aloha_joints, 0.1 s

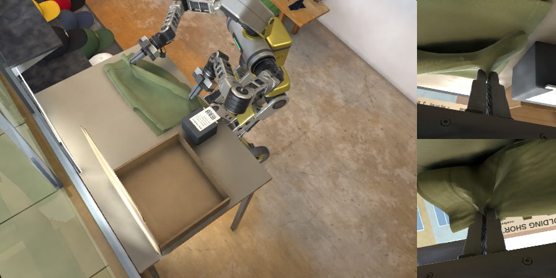R joints 59 49 -62 118 -163 54 -120, 573 -137 86, 91 27 -31, -28 96 0, 3. L joints 122 32 -108 142 72 -92 124, 368 132 81, 64 18 -75, -27 96 0, 3. Torso joints 292. Base. Camera 678 1008 1403, -20 -43 -88, -94 34 5
[2.135, 0.562, -1.877, 2.475, 1.265, -1.603, 2.164, 0.03, 1.037, 0.853, -1.091, 2.051, -2.846, 0.944, -2.099, 0.03, 0.292, 0.000, 0.000, 0.000]

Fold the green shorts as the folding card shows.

[2.125, 0.541, -1.872, 2.493, 1.289, -1.612, 2.193, 0.01, 0.775, 0.747, -0.776, 2.082, -2.853, 1.020, -2.329, 0.00, 0.291, 0.000, 0.000, 0.000]
